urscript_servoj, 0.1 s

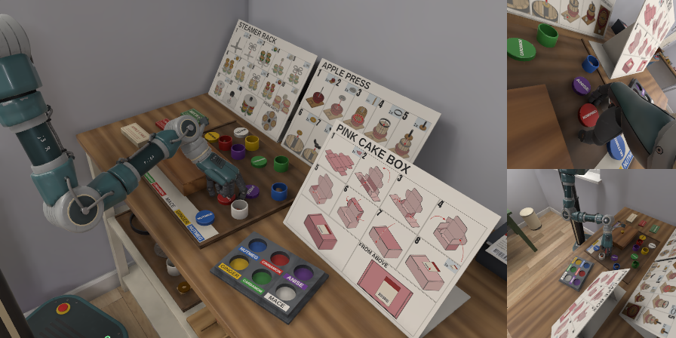R joints -7 21 10 103 -13 -86 68, 402 -427 22, -1 -1 -100, 27 -96 1, 60, tips 15 9 124, 23 84 125, 6 84 125, -10 40 66, -21 39 60. Torso joints 801. Base. Camera -353 -976 812, 68 42 -60, 53 -85 1
servoj([-0.1173, 0.3735, 0.1788, 1.7948, -0.2238, -1.4939, 1.1904])
rq_move(95)
set_thumb([0.015, 0.009, 0.124])
set_index([0.023, 0.084, 0.125])
set_middle([0.006, 0.084, 0.125])
set_ring([-0.010, 0.040, 0.066])
set_little([-0.021, 0.039, 0.060])
set_torso([0.801])
set_base([0.000, 0.000, 0.0000])

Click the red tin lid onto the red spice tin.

servoj([-0.1183, 0.3727, 0.1769, 1.7939, -0.2279, -1.4927, 1.1925])
rq_move(123)
set_thumb([0.015, 0.014, 0.124])
set_index([0.023, 0.079, 0.125])
set_middle([0.006, 0.079, 0.125])
set_base([0.000, 0.000, -0.0001])
